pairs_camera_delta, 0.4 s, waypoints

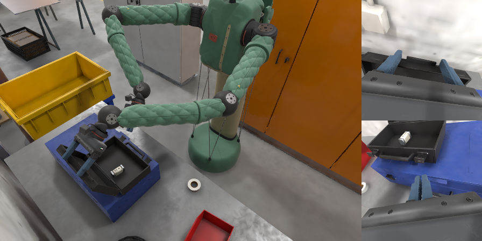R -251 43 1147, -25 95 -21, -96 -21 20, 4. L -378 154 816, -60 80 -11, -74 -49 47, 89. Camera 1021, 0 -69 -72

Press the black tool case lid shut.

R: position x=+0 y=+0 z=+0 grip=+3 | L: position x=-3 y=+5 z=+2 rotation rx=-0.1 ry=+0.0 rz=+0.1
